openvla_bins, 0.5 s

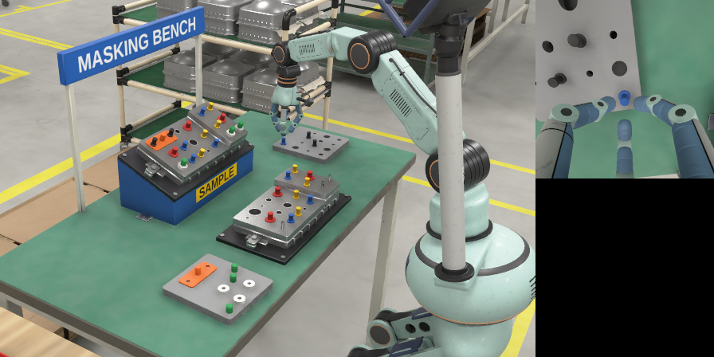R 54 -158 2192, -3 89 45, -94 13 -33, 26, tips 0 -21 147, 18 10 147, -18 11 147. Base. Camera 949, 4 -88 -46

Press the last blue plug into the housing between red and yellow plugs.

127 135 133 128 128 128 47 128 128 128 128 128 128 128 128 128 128 128 128
